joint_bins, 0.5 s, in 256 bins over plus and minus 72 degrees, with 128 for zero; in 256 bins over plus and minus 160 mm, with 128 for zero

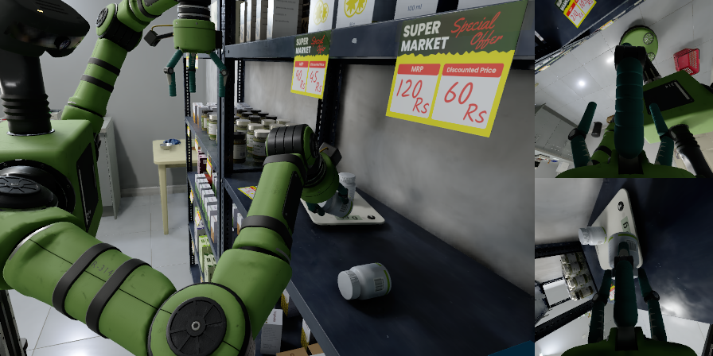R joints 73 48 -49 109 -108 70 -117, 584 -127 85, 62 48 -62, 8 -83 -56, 49. L joints 158 18 -113 82 -28 104 -122, 343 66 269, 0 0 -100, 0 -100 0, 102. Torso joints 848. Camera 249 -666 341, 32 89 -33, 94 -33 5

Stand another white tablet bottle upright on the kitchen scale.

140 97 126 88 140 142 176 83 128 128 128 128 128 128 128 255 128
